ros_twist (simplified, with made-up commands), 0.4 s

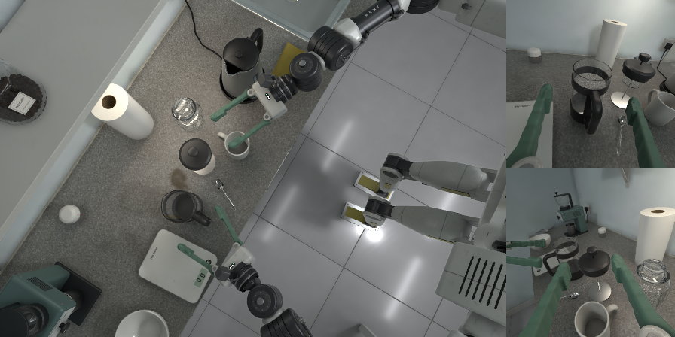R 739 189 214, 51 82 -26, 85 -53 0, 71. L 688 451 153, 89 -29 -34, -31 -95 1, 124. Camera 579 353 1012, 6 -13 -99, -90 -43 0

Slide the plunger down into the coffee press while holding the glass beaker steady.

right_twist: {linear: {x: 0.084, y: 0.134, z: -0.043}, angular: {x: 0.00, y: 0.00, z: -0.01}}
right_gripper: {position: 0.045}
left_twist: {linear: {x: 0.134, y: -0.043, z: -0.048}, angular: {x: 0.01, y: -0.02, z: 0.01}}
left_gripper: {position: 0.108}
